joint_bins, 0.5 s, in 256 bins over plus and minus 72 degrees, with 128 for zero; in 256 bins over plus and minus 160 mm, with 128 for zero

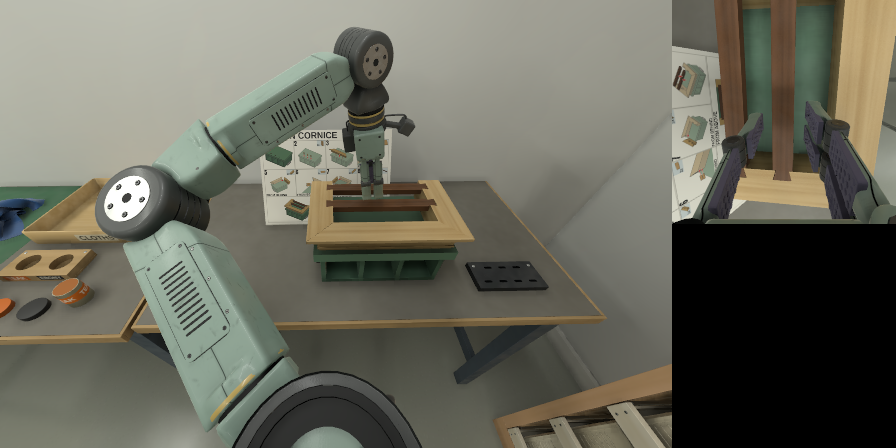R joints -43 106 63 102 69 100 27, 679 -124 1053, 10 -17 -98, -99 6 -11, 42. Torso joints 619. Base. Camera 238 -7 1353, 72 -6 -69, -8 -100 0

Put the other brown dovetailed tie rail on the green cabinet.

123 140 119 137 134 128 122 90 128 128 128 128
